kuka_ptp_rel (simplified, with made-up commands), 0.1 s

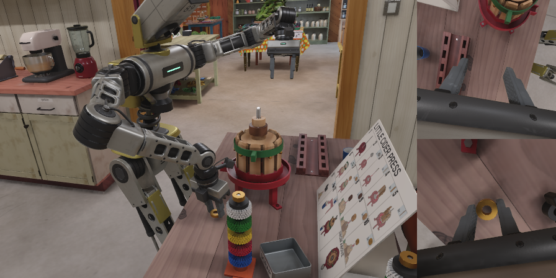R joints 87 55 -121 113 -103 48 -19, 372 -201 787, 4 20 -98, 98 -18 1, 32. L joints 105 63 -82 105 -66 90 -29, 422 224 1108, 9 -37 -93, -97 -24 0, 58. Torso joints 407. Base. Camera 802 -896 1394, -49 77 -41, 86 51 -6

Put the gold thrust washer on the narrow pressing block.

R: PTP_REL {A1 1.85, A2 0.37, A3 1.21, A4 1.43, A5 1.67, A6 2.21, A7 0.26}
R: GRIP(26.1)
